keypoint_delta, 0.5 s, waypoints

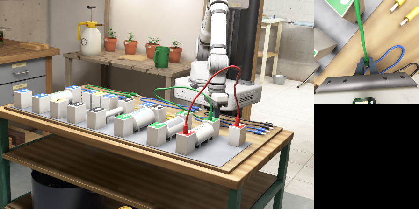R 246 532 1645, 3 100 1, -30 0 95, 14. Base. Camera 1424, 2 28 96, 100 -6 0

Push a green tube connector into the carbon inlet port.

R500487499495500515503499489 B500500500
